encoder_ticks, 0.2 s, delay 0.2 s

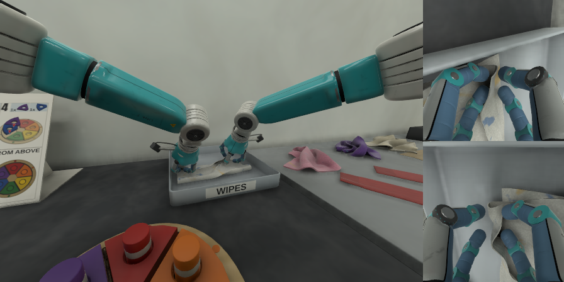R joints 84 28 -93 58 68 -43 -84, 691 -115 28, 57 11 -81, -71 57 -42, 29, tips 0 -21 123, 21 0 123, 0 21 123, -22 0 123. L joints 90 14 -100 61 -121 68 134, 628 65 26, 58 25 -78, 41 73 54, 18, tips 0 16 123, 16 0 123, 0 -15 123, -16 0 123. Torso joints 402. Base. Camera 171 -6 242, 96 -6 -27, -7 -100 0
3005,2361,993,2707,2825,1560,1089,29,0,-21,123,21,0,123,0,21,123,-22,0,123,3077,2205,908,2743,670,2827,3575,18,0,16,123,16,0,123,0,-15,123,-16,0,123,402,0,0,2048

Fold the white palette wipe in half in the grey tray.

3007,2349,994,2702,2821,1554,1096,29,0,-21,123,21,0,123,0,21,123,-21,0,123,3076,2203,908,2736,671,2824,3571,10,0,11,123,12,0,123,0,-11,124,-11,0,123,402,0,0,2048
